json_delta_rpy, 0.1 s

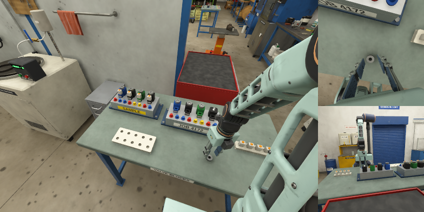R 348 -1 50, -1 0 -100, 46 -89 0, 48. Base. Head 17 44. Camera -1 159 640, 69 21 -69, 29 -96 0

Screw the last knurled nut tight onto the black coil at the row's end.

{"arm": {"position": {"x": -2.2, "y": 0.4, "z": -3.0}}}
